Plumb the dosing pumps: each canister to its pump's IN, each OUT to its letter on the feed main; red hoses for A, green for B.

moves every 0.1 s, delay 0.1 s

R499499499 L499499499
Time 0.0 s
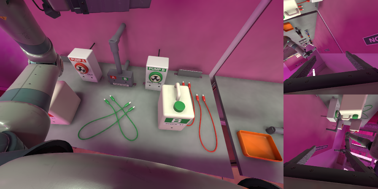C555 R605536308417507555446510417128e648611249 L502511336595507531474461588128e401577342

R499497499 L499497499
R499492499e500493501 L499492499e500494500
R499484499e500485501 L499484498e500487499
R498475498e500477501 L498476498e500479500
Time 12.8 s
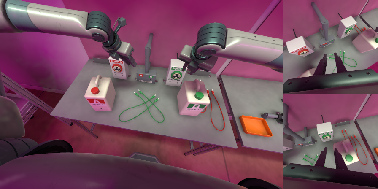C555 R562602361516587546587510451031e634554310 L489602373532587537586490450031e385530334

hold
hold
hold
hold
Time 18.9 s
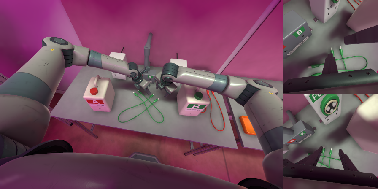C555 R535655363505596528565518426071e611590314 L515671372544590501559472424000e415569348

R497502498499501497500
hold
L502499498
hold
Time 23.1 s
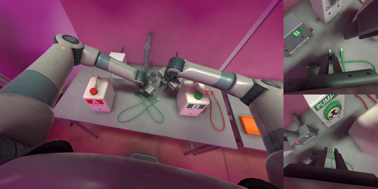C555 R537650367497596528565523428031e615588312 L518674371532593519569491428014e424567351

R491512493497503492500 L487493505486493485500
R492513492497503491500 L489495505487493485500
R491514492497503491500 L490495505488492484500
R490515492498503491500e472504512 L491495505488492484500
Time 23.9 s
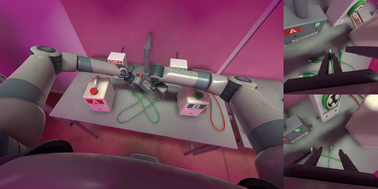C555 R531660362519596521563505423071e599591320 L511670375563578500567446450014e402575342

R496517496499501497500 L497498501496497493500
R499516498
R501511499 L501498499
hold
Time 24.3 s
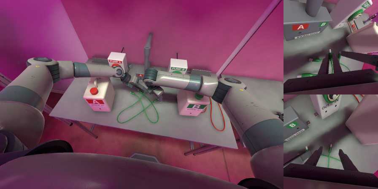C555 R529666361524595519562500421071e593595320 L510669376571571498563436457014e398583337

R501502498
hold
hold
hold
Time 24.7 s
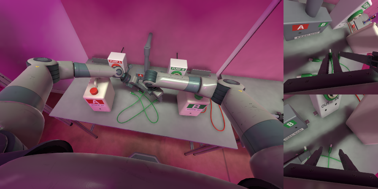C555 R529668361524595519562500421071e593596320 L510669376571571498563436457014e397583337

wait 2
R501498499 L502499498
hold
R502498499 L502499498
hold
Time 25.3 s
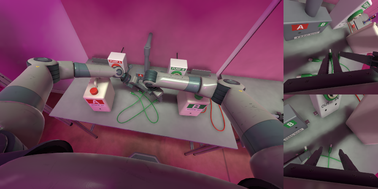C555 R529668361524595519562500421071e593596320 L510669376571571498563436457014e397583337

R501499499
L501499499
hold
R500506499500502499460
R500518500501506498500
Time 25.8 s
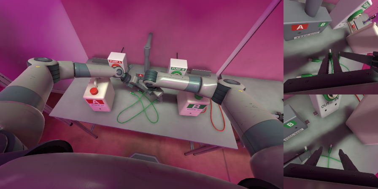C555 R529668361524595519562500421069e593596320 L510669376571571498563436457014e398583337

R500528500501507498500e486513497
R501530500501505499500e489513496
R501525499
R501517498
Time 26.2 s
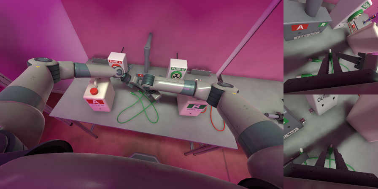C555 R529678361527595518556499417031e589600319 L510670376571571498563436457014e398583337

R501509499
hold
hold
hold
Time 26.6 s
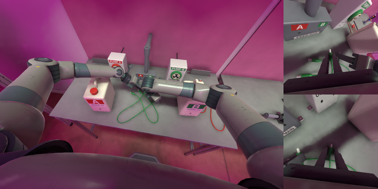C555 R529681361527594518556500417030e588602318 L510669376571571498563436457014e398583337

R500501499500500500470
hold
R501501498
hold
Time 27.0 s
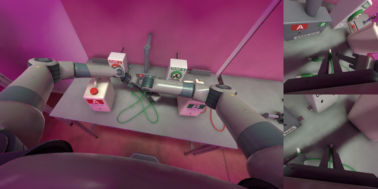C555 R529681361527594518556500417014e588602318 L510670376571571498563436457014e398583337

hold
hold
hold
hold
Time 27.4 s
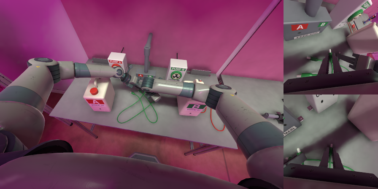C555 R529681361527594519556500417014e588602318 L510670376571571498563436457014e398583337

R505487495500498500500 L504486498501499502500e503485507
R509471492500496500500 L507472498502499503500e504469512
R514452490500494500500 L511456498503498504500e506452516
R517442487500493499500 L513448497504498505500
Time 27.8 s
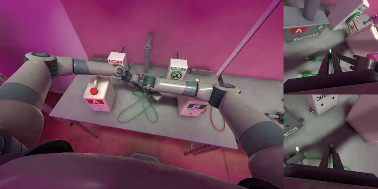C555 R531675360526594520559500419014e591600318 L512664376569572500565438457014e398578339

R518437486500493499500e526464507 L513444496504498506500
R518436486500493499500e526452510 L513443496504498506500
R518435487500492499500e525439512 L513443497504498506500
R518435487500492499500e523431511 L514442497504498506500
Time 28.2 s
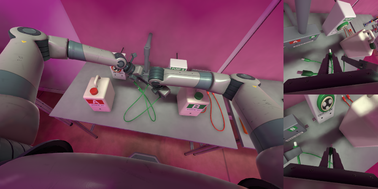C555 R536654356525594523566501425014e601588320 L516645375564576506570445455014e400557344

R519436486500492499500e523427507 L514442497503498506500
R519436485500493499500e521433502 L514443496503498506500
R518435485500492499500e521435497 L513443496504497506500
R518435485500492499500e521436492 L514443497504497506500e511470500
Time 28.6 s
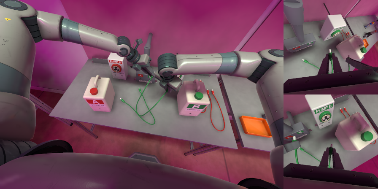C555 R543631351524594526573501432014e610563323 L521624375558580511575452455014e405539346

R518435485500491499500e522441488 L515443497504497507500e520455498
R519438485500490499500e523450484 L517446498504496507500e526452497
R519448485499486497500 L522455500505494508500
R518465484499482496500 L527471502505490509500
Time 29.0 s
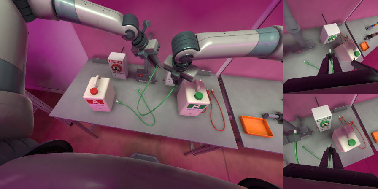C555 R549609346522593530581500441014e618542319 L526605375551584518581460456014e412523345

R514493487498480495500 L530499506503488508500
R509520490497479495500 L530525508502487506500
R504541494497480495500 L528546510500487503500e552520513
R500551495498482495500 L526555511499488500500e546533514
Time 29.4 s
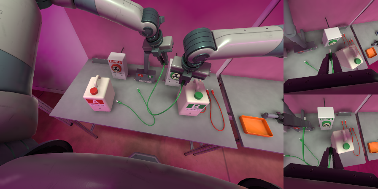C555 R554608343519593532593494463014e624538315 L536606377539588527590470467014e428514347

R498554494498484496500 L525558509497490496500e535544514
R497553492499487497500 L525559506496492492500e523553513
R496550491499489499500 L525557504495494487500
R495546490499492500500 L525554502494496482500
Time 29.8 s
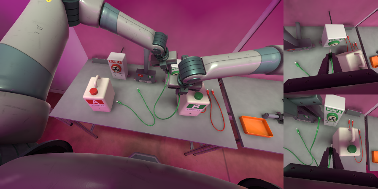C555 R554627340518593534597488481014e625550314 L546627380540587528591465480014e442527351

R495540490498494501500e503528496 L523548501494498479500
R496534490499496501500e503523496 L521544501494499477500
R497530489499496502500e504527492 L520539501494500476500
R497528488499497502500 L519537501494501476500
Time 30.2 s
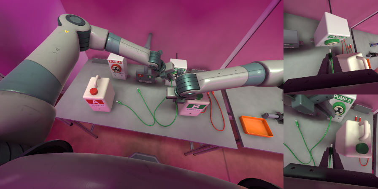C555 R552642337514593533599489489014e625561313 L555644381559577523580442486014e440551354

R498526489499498502500 L519534501494501476500
R498524489499498502500 L519532501495502477500
R498523489499498503500 L519530503495502477500
R499521489 L520528504496502477500e530530493
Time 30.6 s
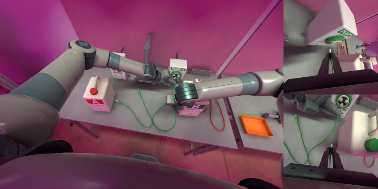C555 R552651334511594532599491492014e627569311 L562657382579559516561421490014e437573351

R499518490499498502500 L521525505496501479500
R499515491 L520523504497501483500
R499511493499499501500 L516518504497500487500
R499507495 L512514504498500491500
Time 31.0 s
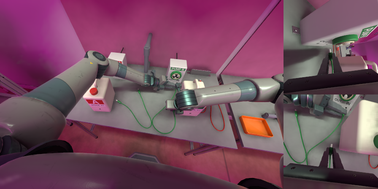C555 R552658331508595532600493494014e628575308 L570667384591539512540409493014e448584348

R499503497500500501500 L506509504
R499501498 L503505503
L500502502500499499500
L499500500
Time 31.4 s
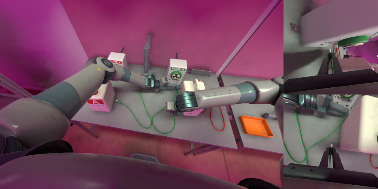C555 R552659330507595531600495494014e629577307 L572670386593534512534406495014e455590346

hold
hold
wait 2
L498499499
R498499500 L497499499
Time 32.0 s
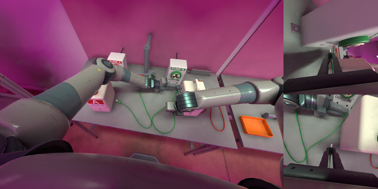C555 R552660330507595531600495494014e629577307 L572671386594533512534406495014e455591345

R497499500
L498498499
hold
hold
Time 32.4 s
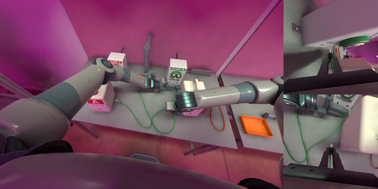C555 R551659330507595531600495494014e629577307 L572670386594533512534406495014e454591345

hold
L500497504501500500500
L501495510
L502496511e511501498
L501498508e509504498
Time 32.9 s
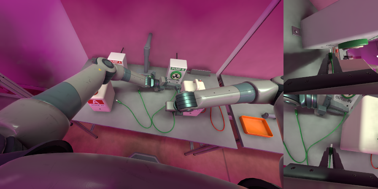C555 R551659330507595531600495494014e629577307 L572670389594533512534406494014e455590345

L501500504e507505497
L500499505
L501498508500499500500
L502498514501498500500
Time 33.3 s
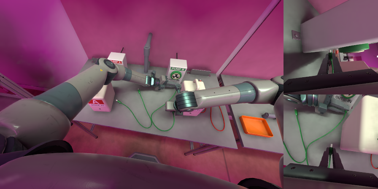C555 R551659330507595531600495494014e629577307 L573670391594533512534406494014e457591345

L503498520501497500500e514509494
L503498522502497499500
L503498522
L502498517501497500500
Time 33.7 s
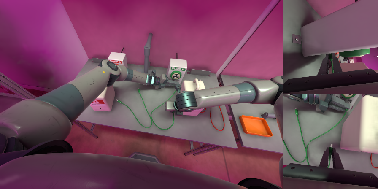C555 R551659331507595532600494494014e629577309 L574670395594532512533406494014e461592345

L501498510501498500500
L499498502501499500500
L499498498
L498498496
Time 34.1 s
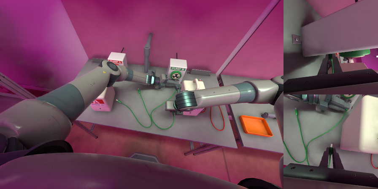C555 R551659331507595531600495494014e629577308 L573670394594533512533406494014e461593344

hold
L499498496500500500500
hold
hold
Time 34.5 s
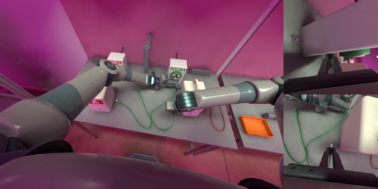C555 R551659330507595531600495494014e629577307 L573670393594533513534406494014e458592344

hold
L498498496500500500536
hold
hold
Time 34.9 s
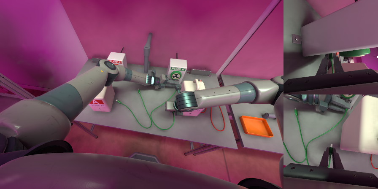C555 R551659330507595531600495494014e628577307 L573670392594533513534406494035e458592344

hold
L497498499
R500500498 L489494496500500501500
R502501496499500502500 L479486492501500503500
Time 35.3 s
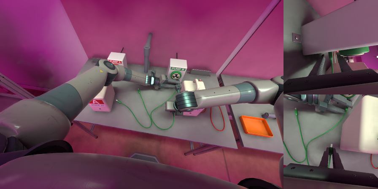C555 R551659330507595531600495494014e629577307 L573669392594533513534406494050e457592344

R505504492499499506500 L475473486501499507500
R508507488499499509500 L476460482501498511500
R512510484499499513500 L482451480501498514500
R515512482499499515500e540499454 L488446482501499517500
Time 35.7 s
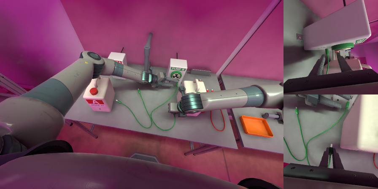C555 R554661327500595530600502495014e634577302 L565660388590542515543410494050e443584348

R518511483499499516500 L495443483501499518500
R520509483499499516500 L500443483500500518500
R521507484500500517500 L506447479499501518500
R522504485501500517500 L511451474499501519500
